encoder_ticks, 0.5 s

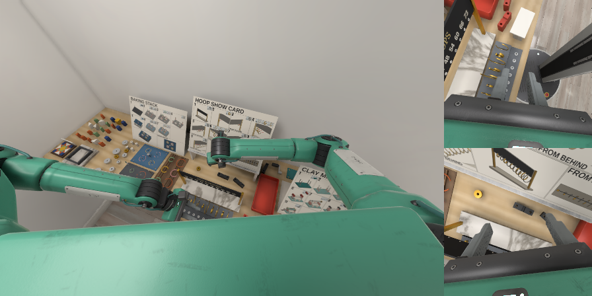R joints 57 23 -88 110 -139 89 80, 492 -19 203, 29 0 -96, 10 -99 3, 90. L joints 74 51 -126 134 -121 28 -21, 263 96 202, -18 -60 -78, -95 30 -1, 30. Torso joints 909. Base. Camera 128 -3 840, 58 -4 -82, -6 -100 0
2695,2308,1051,3295,466,3062,2958,90,2885,2626,610,3567,668,2363,1809,30,909,0,0,2048

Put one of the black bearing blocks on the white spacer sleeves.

2626,2262,1043,3198,383,3109,3310,90,2886,2626,610,3567,669,2363,1809,30,909,0,0,2048
